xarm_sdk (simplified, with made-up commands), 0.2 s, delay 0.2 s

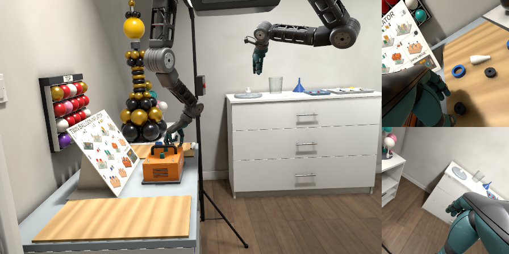R 371 -139 394, 0 0 -100, 100 -1 0, 96, tips 15 -12 123, 21 106 124, 4 106 125, -13 107 122. L 213 296 57, -1 1 -100, 28 -96 -1, 36, tips 15 -21 124, 24 -73 126, 7 -72 125, -10 -41 66. Base. Camera -1239 100 476, 97 7 -22, 6 -100 -6
right.set_servo_cartesian([370.5, -139.0, 394.1, -180.0, 0.0, 89.5])
right.set_gripper_position(850)
right.move_thumb(14.9, -12.0, 123.1)
right.move_index(21.1, 105.6, 124.2)
right.move_middle(3.9, 106.3, 125.3)
right.move_ring(-12.5, 106.7, 121.6)
left.set_servo_cartesian([213.1, 296.1, 57.4, -179.2, 0.3, 16.3])
left.set_gripper_position(322)
left.move_thumb(14.9, -21.1, 124.2)
left.move_index(24.0, -72.6, 125.7)
left.move_middle(6.7, -72.3, 125.5)
left.move_ring(-9.8, -40.6, 65.6)
base.move(0.0, 0.0, 0.0)

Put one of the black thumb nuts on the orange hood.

right.set_servo_cartesian([370.3, -139.0, 394.0, -180.0, 0.0, 89.5])
left.set_servo_cartesian([213.5, 295.7, 51.0, -179.5, 0.1, 16.6])
left.set_gripper_position(325)
left.move_thumb(15.0, -20.9, 124.2)
left.move_index(24.1, -72.8, 125.7)
left.move_middle(6.7, -72.4, 125.5)
left.move_ring(-9.8, -40.6, 65.7)
base.move(-0.2, 0.0, 0.0)
